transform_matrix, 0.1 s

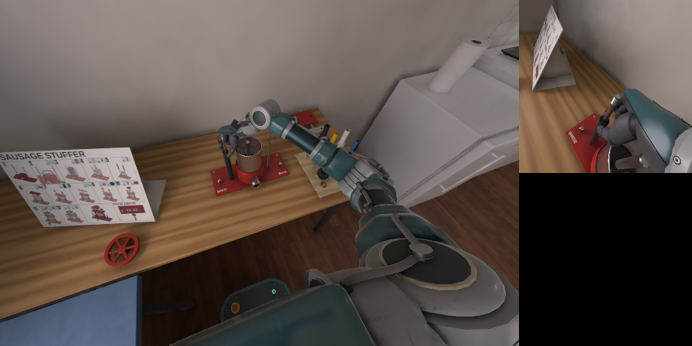R 577 -59 180, -17 33 -93, 87 50 2, 5, tips 15 34 124, 15 63 125, 6 45 62, -10 43 56, -22 42 51. Base. Camera 121 -28 700, 53 -18 -83, -33 -94 0
matrix: -0.467 0.868 -0.170 0.577 0.802 0.496 0.331 -0.059 0.372 0.018 -0.928 0.180; gripper: 0.005; thumb: 0.015 0.034 0.124; index: 0.015 0.063 0.125; middle: 0.006 0.045 0.062; ring: -0.010 0.043 0.056; little: -0.022 0.042 0.051
base: 0.000 0.000 0.000

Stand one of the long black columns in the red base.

matrix: -0.470 0.866 -0.171 0.577 0.800 0.500 0.331 -0.058 0.373 0.019 -0.928 0.178; gripper: 0.000; thumb: 0.016 0.043 0.121; index: 0.017 0.053 0.122; middle: 0.006 0.045 0.063
